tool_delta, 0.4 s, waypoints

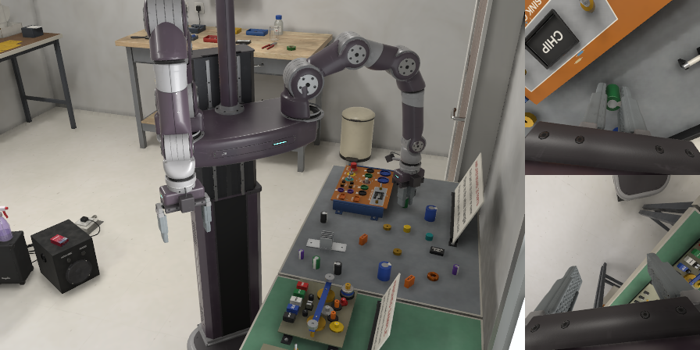R -194 693 1010, 0 100 0, 91 0 40, 94. L 476 909 1486, 0 100 0, 91 0 40, 20. Base. Camera 938, -1 47 88, 100 1 0

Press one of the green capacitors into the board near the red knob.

R500500500500500500500 L538496429500501449480 B500500500
